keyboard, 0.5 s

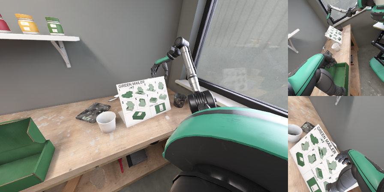R 109 204 630, 1 100 0, -84 1 54, 76, tips 15 1 125, 21 93 125, 4 93 125, -12 92 122, -27 92 108. L -537 193 -7, 15 99 6, -59 14 -80, 76, tips 15 -1 125, 21 -92 126, 4 -92 125, -13 -93 122, -28 -94 108. Base. Head -48 28. Camera 526, 2 50 87, 100 -4 0

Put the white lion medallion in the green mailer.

L> x1 B -10 -117 7.1
